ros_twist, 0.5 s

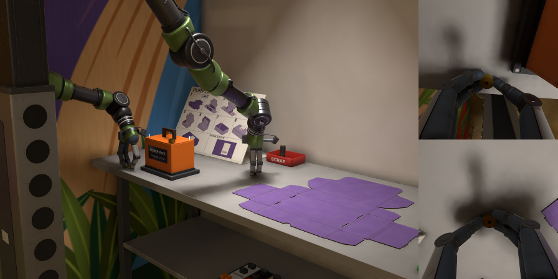R 619 -241 819, 0 0 -100, -64 -77 0, 14, tips 0 -16 144, 12 15 146, -12 15 146. L 333 128 817, 0 0 -100, 1 -100 0, 14, tips 0 15 144, 12 -15 146, -12 -15 146. Base. Camera -584 -1236 1285, 68 70 -22, 72 -70 1

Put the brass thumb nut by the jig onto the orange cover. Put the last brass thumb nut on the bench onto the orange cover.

right_twist: {linear: {x: 0.001, y: 0.001, z: 0.003}, angular: {x: 0.00, y: 0.00, z: 0.00}}
right_gripper: {position: 0.000}
right_thumb: {thumb_x: 0.000, thumb_y: 0.000, thumb_z: 0.000}
right_index: {index_x: 0.000, index_y: -0.003, index_z: -0.002}
right_middle: {middle_x: 0.000, middle_y: -0.004, middle_z: -0.003}
left_twist: {linear: {x: 0.000, y: 0.000, z: 0.001}, angular: {x: 0.00, y: 0.00, z: 0.00}}
left_gripper: {position: 0.000}
left_thumb: {thumb_x: 0.000, thumb_y: 0.000, thumb_z: 0.000}
left_index: {index_x: 0.000, index_y: 0.000, index_z: 0.000}
left_middle: {middle_x: 0.000, middle_y: 0.000, middle_z: 0.000}
cmd_vel: {linear: {x: 0.000, y: 0.000}, angular: {z: 0.000}}
